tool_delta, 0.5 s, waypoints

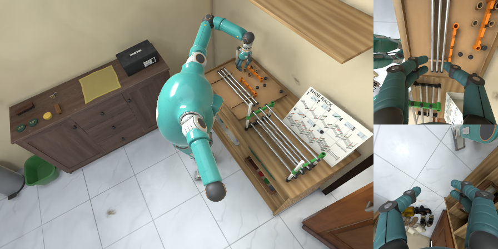R -16 1479 426, -1 100 2, 38 -2 93, 59, tips 0 -39 145, 12 37 146, -12 37 146. L 241 1135 1166, -7 100 -4, 89 8 45, 30, tips 0 24 145, 12 -23 147, -12 -23 147. Base. Camera 2115, -12 84 53, 99 14 0

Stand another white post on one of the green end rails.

R500500500500500500501t500500500i500500500m500500500 L666594544500500500501t500500500i500500500m500499500 B500500500
